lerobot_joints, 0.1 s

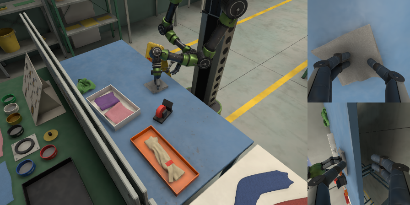R joints -93 -30 106 -99 -96 -77, 299 -53 7, 87 0 -50, -50 0 -87, 59, tips 0 -39 145, 12 37 147, -12 38 146. L joints -33 13 97 -42 -106 -102, 500 33 20, 0 0 -100, 52 85 0, 39, tips 0 29 146, 12 -28 147, -12 -27 147. Torso joints 578. Base. Camera 1140 888 944, -40 -57 -72, -80 60 -3
{"right_j1.pos": -93.5, "right_j2.pos": -30.0, "right_j3.pos": 106.2, "right_j4.pos": -98.9, "right_j5.pos": -95.6, "right_j6.pos": -77.0, "right_grip.pos": 47, "right_thumb_x.pos": 0.0, "right_thumb_y.pos": -38.9, "right_thumb_z.pos": 145.3, "right_index_x.pos": 11.5, "right_index_y.pos": 37.4, "right_index_z.pos": 146.5, "right_middle_x.pos": -11.5, "right_middle_y.pos": 37.9, "right_middle_z.pos": 146.3, "left_j1.pos": -32.9, "left_j2.pos": 13.1, "left_j3.pos": 96.6, "left_j4.pos": -42.0, "left_j5.pos": -106.2, "left_j6.pos": -102.0, "left_grip.pos": 31, "left_thumb_x.pos": 0.0, "left_thumb_y.pos": 29.0, "left_thumb_z.pos": 145.6, "left_index_x.pos": 11.5, "left_index_y.pos": -27.8, "left_index_z.pos": 146.7, "left_middle_x.pos": -11.5, "left_middle_y.pos": -27.2, "left_middle_z.pos": 146.6, "t1.pos": 578.0, "forward.pos": 0.0, "left.pos": 0.0, "turn_left.pos": 0.0}

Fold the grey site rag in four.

{"right_j1.pos": -93.4, "right_j2.pos": -30.0, "right_j3.pos": 106.2, "right_j4.pos": -98.9, "right_j5.pos": -95.5, "right_j6.pos": -77.1, "right_grip.pos": 48, "right_thumb_x.pos": 0.0, "right_thumb_y.pos": -39.5, "right_thumb_z.pos": 145.4, "right_index_x.pos": 11.5, "right_index_y.pos": 37.3, "right_index_z.pos": 146.6, "right_middle_x.pos": -11.5, "right_middle_y.pos": 38.3, "right_middle_z.pos": 146.3, "left_j1.pos": -32.9, "left_j2.pos": 11.5, "left_j3.pos": 98.3, "left_j4.pos": -40.7, "left_j5.pos": -101.4, "left_j6.pos": -107.9, "left_grip.pos": 32, "left_thumb_x.pos": 0.0, "left_thumb_y.pos": 29.2, "left_thumb_z.pos": 145.6, "left_index_x.pos": 11.5, "left_index_y.pos": -28.1, "left_index_z.pos": 146.9, "left_middle_x.pos": -11.5, "left_middle_y.pos": -28.3, "left_middle_z.pos": 146.8, "t1.pos": 577.8, "forward.pos": 0.1, "left.pos": 0.0, "turn_left.pos": 0.0}
